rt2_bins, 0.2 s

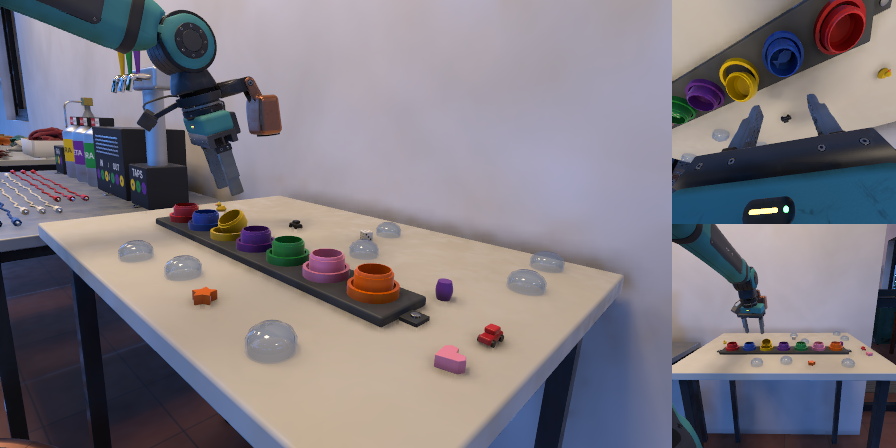R 503 -164 87, 28 -12 -95, 43 90 1, 62. Camera 0 -680 191, 84 50 -23, 52 -86 4

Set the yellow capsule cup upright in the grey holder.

0 112 111 125 124 120 149 110
